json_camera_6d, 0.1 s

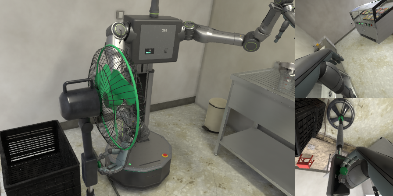R -220 300 1090, -87 14 -47, 10 99 13, 23, tips 18 37 147, 25 77 149, 5 79 149, -15 73 145, -32 76 130. L 754 -297 1288, -8 90 44, -42 -43 80, 114, tips 18 13 147, 25 -124 148, 5 -124 149, -15 -125 145, -33 -123 122. Camera 1567, 8 -90 -44
{"right": {"position": [-0.220, 0.300, 1.090], "rotation": [-0.482, -0.064, 0.874, 0.097, 0.987, 0.125], "gripper": 0.023, "thumb": [0.018, 0.037, 0.147], "index": [0.025, 0.077, 0.149], "middle": [0.005, 0.079, 0.149], "ring": [-0.015, 0.073, 0.145], "little": [-0.032, 0.076, 0.130]}, "left": {"position": [0.754, -0.297, 1.288], "rotation": [-0.903, 0.119, -0.413, -0.422, -0.429, 0.798], "gripper": 0.114, "thumb": [0.018, 0.013, 0.147], "index": [0.025, -0.124, 0.148], "middle": [0.005, -0.124, 0.149], "ring": [-0.015, -0.125, 0.145], "little": [-0.033, -0.123, 0.122]}}

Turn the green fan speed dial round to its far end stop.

{"right": {"position": [-0.218, 0.302, 1.090], "rotation": [-0.407, 0.327, 0.853, 0.286, 0.932, -0.221], "gripper": 0.009, "thumb": [0.022, 0.073, 0.132], "index": [0.024, 0.056, 0.141], "middle": [0.005, 0.067, 0.145], "ring": [-0.015, 0.073, 0.145], "little": [-0.032, 0.076, 0.130]}, "left": {"position": [0.754, -0.297, 1.287], "rotation": [-0.903, 0.120, -0.413, -0.422, -0.428, 0.799], "gripper": 0.114, "thumb": [0.018, 0.013, 0.147], "index": [0.025, -0.124, 0.148], "middle": [0.005, -0.124, 0.149], "ring": [-0.015, -0.125, 0.145], "little": [-0.033, -0.123, 0.122]}}
